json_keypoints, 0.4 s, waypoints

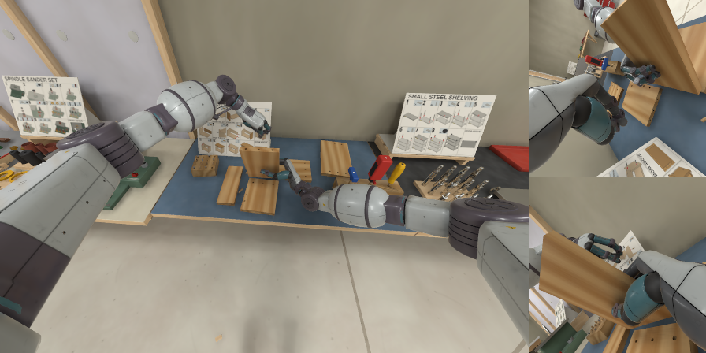R 782 53 895, 10 99 -5, 96 -8 29, 11, tips 16 40 153, 30 70 153, 4 73 154. L 931 82 975, 45 -24 -86, 48 88 1, 0, tips 19 -61 145, 33 -58 153, 4 -64 154. Base. Head 5 46. Camera 201 6 1435, 70 6 -72, 8 -100 0
{"right": {"points": [770.4, -66.3, 900.9, 766.9, 54.2, 890.8, 797.0, 51.7, 899.8], "thumb": [16.3, 39.7, 152.5], "index": [29.6, 70.4, 153.5], "middle": [4.0, 72.7, 154.2]}, "left": {"points": [877.3, 110.9, 1078.6, 935.6, 91.3, 975.0, 926.0, 73.7, 974.9], "thumb": [19.3, -61.2, 144.8], "index": [33.1, -57.7, 152.6], "middle": [4.5, -63.6, 154.4]}, "base": [0.0, 0.0, 0.000], "head": [0.081, 0.799]}

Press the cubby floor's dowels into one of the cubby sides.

{"right": {"points": [769.8, -66.2, 909.9, 771.7, 53.9, 901.5, 790.8, 52.3, 907.2], "thumb": [30.1, 69.8, 141.8], "index": [28.8, 56.0, 147.6], "middle": [6.5, 58.7, 146.5]}, "left": {"points": [877.1, 111.1, 1078.6, 935.4, 91.5, 975.1, 925.8, 73.9, 974.9], "thumb": [15.9, -48.5, 149.0], "index": [35.4, -65.9, 155.7], "middle": [4.6, -65.0, 155.2]}, "base": [-0.1, 0.0, 0.000]}
